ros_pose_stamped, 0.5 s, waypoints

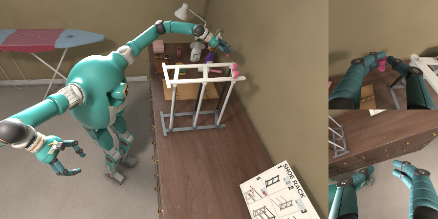R 363 -511 446, 49 31 -81, 35 -93 -13, 42, tips 0 -30 146, 12 29 146, -12 29 146. L 639 528 462, 88 21 -43, 25 -97 4, 9, tips 0 17 146, 12 -3 145, -12 -16 148. Base. Camera 777 -698 1105, -29 63 -72, 89 46 4
right_pose: {position: {x: 0.3631, y: -0.5115, z: 0.4463}, orientation: {x: -0.940, y: -0.152, z: -0.281, w: 0.117}}
right_gripper: {position: 0.0418}
right_thumb: {thumb_x: 0.0000, thumb_y: -0.0300, thumb_z: 0.1457}
right_index: {index_x: 0.0115, index_y: 0.0288, index_z: 0.1464}
right_middle: {middle_x: -0.0115, middle_y: 0.0290, middle_z: 0.1464}
left_pose: {position: {x: 0.6388, y: 0.5281, z: 0.4620}, orientation: {x: -0.837, y: -0.117, z: -0.532, w: 0.049}}
left_gripper: {position: 0.0094}
left_thumb: {thumb_x: 0.0000, thumb_y: 0.0170, thumb_z: 0.1455}
left_index: {index_x: 0.0115, index_y: -0.0026, index_z: 0.1447}
left_middle: {middle_x: -0.0115, middle_y: -0.0164, middle_z: 0.1481}
base: {forward: 0.0000, left: 0.0000, turn_left: 0.000}

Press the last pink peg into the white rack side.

right_pose: {position: {x: 0.3632, y: -0.5115, z: 0.4461}, orientation: {x: -0.940, y: -0.152, z: -0.281, w: 0.117}}
right_gripper: {position: 0.0421}
right_thumb: {thumb_x: 0.0000, thumb_y: -0.0303, thumb_z: 0.1456}
right_index: {index_x: 0.0115, index_y: 0.0291, index_z: 0.1464}
right_middle: {middle_x: -0.0115, middle_y: 0.0289, middle_z: 0.1464}
left_pose: {position: {x: 0.6790, y: 0.4465, z: 0.4914}, orientation: {x: -0.817, y: 0.007, z: -0.576, w: -0.002}}
left_gripper: {position: 0.0000}
left_thumb: {thumb_x: 0.0000, thumb_y: 0.0126, thumb_z: 0.1440}
left_index: {index_x: 0.0115, index_y: -0.0029, index_z: 0.1449}
left_middle: {middle_x: -0.0105, middle_y: -0.0116, middle_z: 0.1467}
